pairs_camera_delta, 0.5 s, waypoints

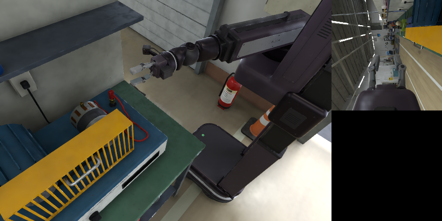R -88 -95 587, -80 43 -41, -8 60 79, 32. Camera 1757, 10 -61 -79

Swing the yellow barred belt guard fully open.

position x=-6 y=+33 z=+43 rotation rx=-0.6 ry=-0.9 rz=+0.6
